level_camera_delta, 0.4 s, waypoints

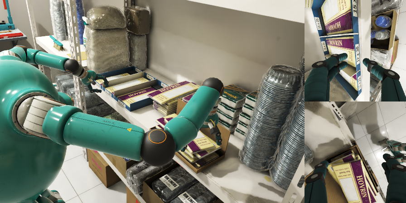R 212 580 711, 0 100 2, -97 0 -23, 126, tips 0 -75 146, 12 74 146, -12 74 146. L -259 651 1280, 56 71 44, -63 70 -34, 36, tips 0 27 145, 12 -26 147, -12 -26 147. Base. Camera 1564, 3 50 87, 100 -5 0

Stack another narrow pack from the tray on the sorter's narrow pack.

R502500500499500500500t500501500i500500501m500500500 L540470450498507520504t500502500i500499500m500499500 B500500500
